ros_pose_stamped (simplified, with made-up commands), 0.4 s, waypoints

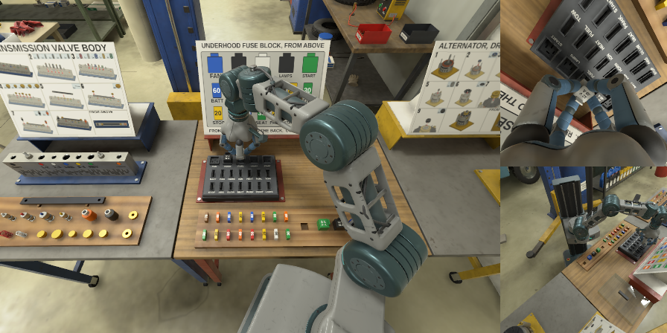R 404 459 105, 0 1 -100, -50 87 1, 22, tips 0 -20 157, 21 0 157, 0 21 157, -21 0 157. Base. Head 29 54. Camera 4 198 679, 51 28 -81, 48 -88 0
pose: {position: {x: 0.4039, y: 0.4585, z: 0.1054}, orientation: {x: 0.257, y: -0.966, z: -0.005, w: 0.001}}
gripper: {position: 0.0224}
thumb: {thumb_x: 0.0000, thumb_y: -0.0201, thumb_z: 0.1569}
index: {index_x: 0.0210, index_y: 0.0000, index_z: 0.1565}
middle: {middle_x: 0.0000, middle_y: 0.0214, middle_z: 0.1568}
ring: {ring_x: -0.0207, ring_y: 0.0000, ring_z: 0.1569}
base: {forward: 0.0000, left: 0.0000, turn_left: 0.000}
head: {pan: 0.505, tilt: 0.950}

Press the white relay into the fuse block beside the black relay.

pose: {position: {x: 0.4036, y: 0.4578, z: 0.0881}, orientation: {x: 0.249, y: -0.969, z: -0.005, w: 0.001}}
gripper: {position: 0.0075}
thumb: {thumb_x: 0.0000, thumb_y: -0.0108, thumb_z: 0.1528}
index: {index_x: 0.0077, index_y: 0.0010, index_z: 0.1503}
middle: {middle_x: -0.0010, middle_y: 0.0052, middle_z: 0.1487}
ring: {ring_x: -0.0046, ring_y: 0.0010, ring_z: 0.1488}
